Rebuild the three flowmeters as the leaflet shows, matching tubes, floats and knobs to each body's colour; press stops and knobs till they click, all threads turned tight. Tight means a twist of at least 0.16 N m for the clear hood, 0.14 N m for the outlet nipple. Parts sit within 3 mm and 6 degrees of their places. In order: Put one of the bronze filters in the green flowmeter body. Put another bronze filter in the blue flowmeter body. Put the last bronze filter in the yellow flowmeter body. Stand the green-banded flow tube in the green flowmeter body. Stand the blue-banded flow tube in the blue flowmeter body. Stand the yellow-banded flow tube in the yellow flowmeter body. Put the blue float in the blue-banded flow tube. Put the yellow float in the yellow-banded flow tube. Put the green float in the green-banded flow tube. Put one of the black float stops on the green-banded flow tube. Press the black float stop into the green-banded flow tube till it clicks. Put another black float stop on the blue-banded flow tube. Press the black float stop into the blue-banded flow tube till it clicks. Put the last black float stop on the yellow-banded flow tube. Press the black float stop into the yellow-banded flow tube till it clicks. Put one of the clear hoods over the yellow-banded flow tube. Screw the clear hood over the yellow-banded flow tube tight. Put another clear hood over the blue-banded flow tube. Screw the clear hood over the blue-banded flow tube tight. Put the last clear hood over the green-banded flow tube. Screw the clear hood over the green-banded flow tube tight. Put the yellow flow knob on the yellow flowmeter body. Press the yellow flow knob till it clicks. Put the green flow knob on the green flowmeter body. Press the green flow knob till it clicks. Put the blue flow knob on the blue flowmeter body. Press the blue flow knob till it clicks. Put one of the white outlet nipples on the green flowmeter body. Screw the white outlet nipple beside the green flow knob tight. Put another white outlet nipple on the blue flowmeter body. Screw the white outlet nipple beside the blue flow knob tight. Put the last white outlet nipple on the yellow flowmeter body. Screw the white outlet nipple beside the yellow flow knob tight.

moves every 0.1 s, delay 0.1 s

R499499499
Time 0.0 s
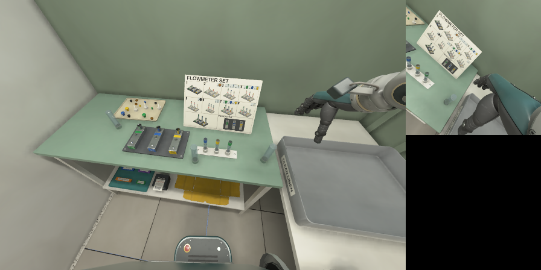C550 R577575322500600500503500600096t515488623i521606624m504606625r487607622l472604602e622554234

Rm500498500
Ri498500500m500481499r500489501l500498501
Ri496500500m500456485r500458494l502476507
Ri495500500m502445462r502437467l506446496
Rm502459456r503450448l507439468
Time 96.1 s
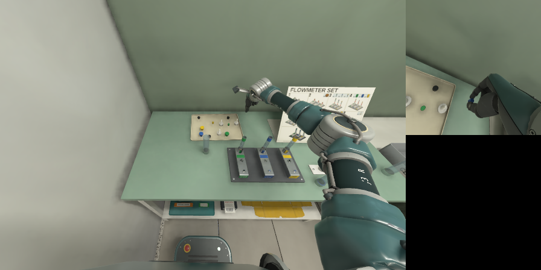C550 R562630405501600500523500597000t515537625i516559625m507544567r490541560l479540554e583569302

R507472460500494500500
R508475453499493500500
R508477450499493500500
R508479449499492500500
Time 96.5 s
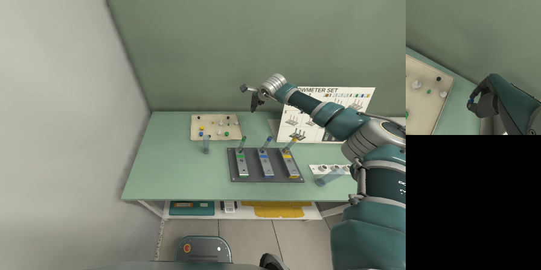C550 R565619390501600500516499599000t515537625i516559625m507544567r490541560l479540554e597564291

R508480448499492500500
R508481447499492501500
R508483447499492501500
R508486449499493500500
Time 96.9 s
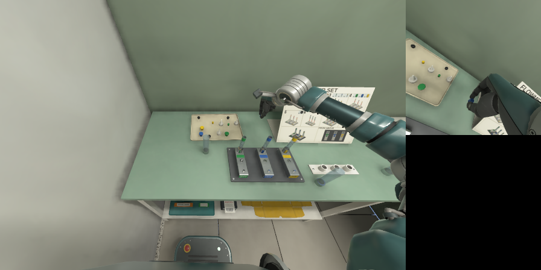C550 R569610370501600501505499600000t515537625i516559625m507544567r490541560l479540554e611560274

R507489453499493500500
R506494458499494500500
R505499465499496500500
R503507475499497500500
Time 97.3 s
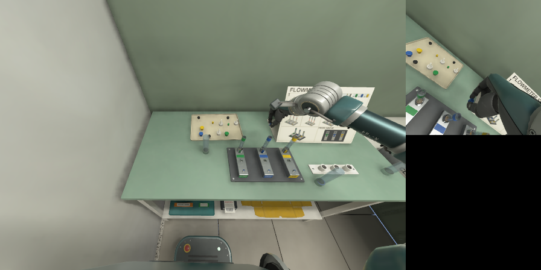C550 R572606351501600500496500600000t515537625i516559625m507544567r490541560l479540554e618558257

R501512486
R500513494
R499509498
hold
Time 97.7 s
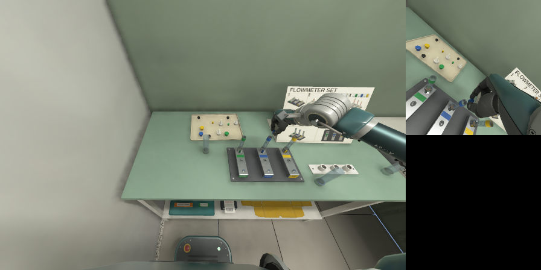C550 R573610344501600500493500600000t515537625i516559625m507544567r490541560l479540554e620559251

hold
hold
hold
R499500499
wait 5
R498500499
R498500500
hold
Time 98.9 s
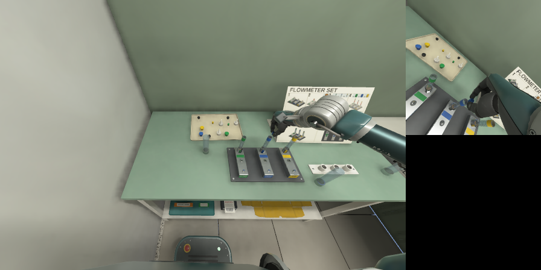C550 R573611344501600500493501600000t515537625i516559625m507544567r490541560l479540554e620559250

hold
hold
hold
R498502499
R498504499
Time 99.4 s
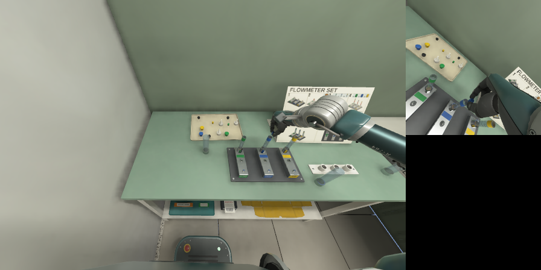C550 R573611344501600500493501600000t515537625i516559625m507544567r490541560l479540554e620559251

R498505500
R498504500
R498504500
R498504500
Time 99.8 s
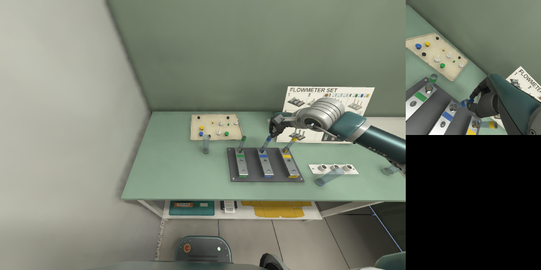C550 R572613345501600500493501600000t515537625i516559625m507544567r490541560l479540554e620559251

R498503499
R498503499
R499503499
R499504499
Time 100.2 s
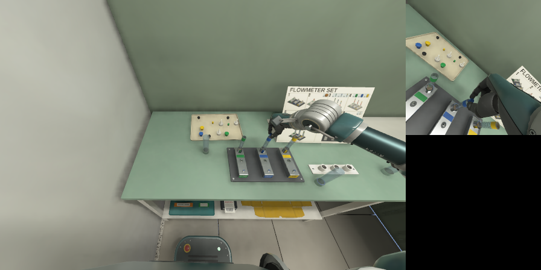C550 R572615345501600499493501600000t515537625i516559625m507544567r490541560l479540554e620560252

R499504499
R499503499
hold
hold
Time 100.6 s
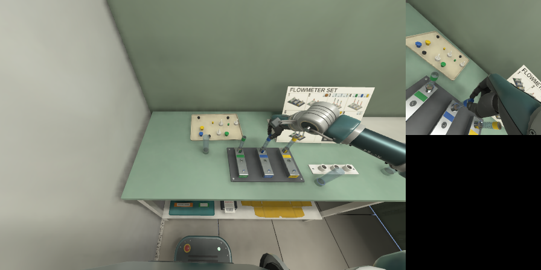C550 R572617345501600500493501600000t515537625i516559625m507544567r490541560l479540554e619560252

hold
Rt500504499i500497499
Rt500501500i500499500
Rt500499500i500501500
Rt500498500i500502500
Rt500498500i500502500
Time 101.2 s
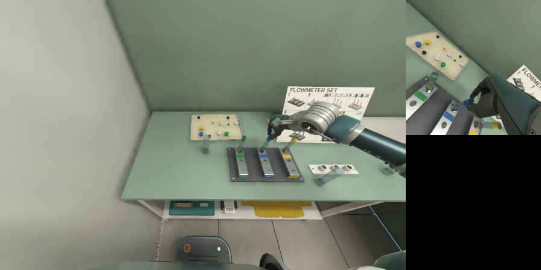C550 R572617345501600500493501600001t515536625i516560626m507544567r490541560l479540554e619560252

Rt500497500i499503500
Rt500495500m500500502r500500502l500500501
Ri500501500m500501503r500499503l500500502
Rm500501504r500498503
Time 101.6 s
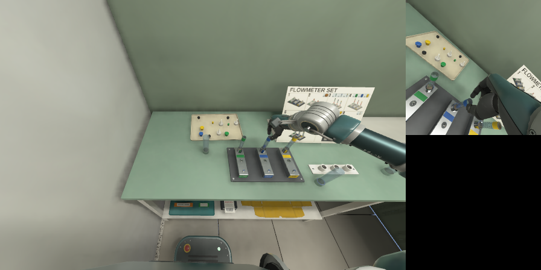C550 R572617345501600500493501600007t515532625i515563626m507544568r490541561l479540555e619560252

Rr500499503l500500502
hold
Rm499500502r500500502l500500502
Rr500500502
Rm500500502r500501501
R498496499t500498500i499503500r500501501l501499502
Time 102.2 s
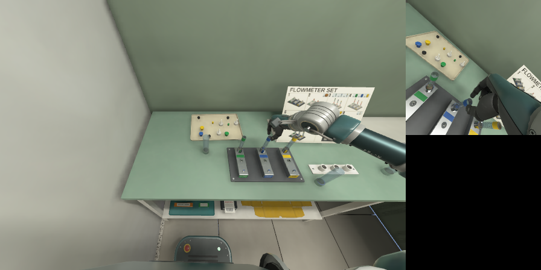C550 R572617345501600500493501600009t515530625i516563626m506544572r490539565l478540558e619560252

R498491499
R495486503m500499501l500499501
R488483509i500501500
R479486519500501500500e492499527
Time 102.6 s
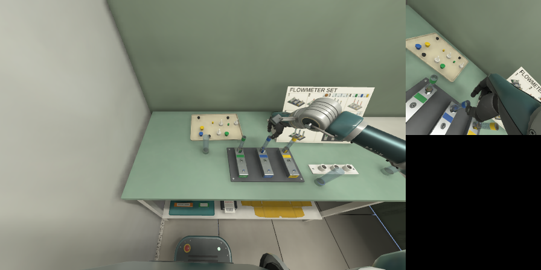C550 R571613346501600500493500600011t514528625i515566626m506544574r490540566l479539560e619560252

R469494529e486500540
R463503535500501500500e482503545
R461509536500501500500e478506546
R462511535501502500500
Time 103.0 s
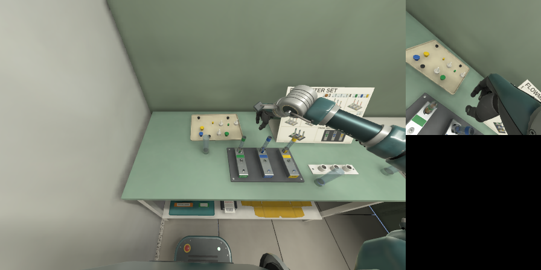C550 R559612358501600499494501600011t515528625i515566626m506544574r490540566l478539560e614560267

R462513535501502500500
R462514535501502500500
R462516535
R463517535501502500500
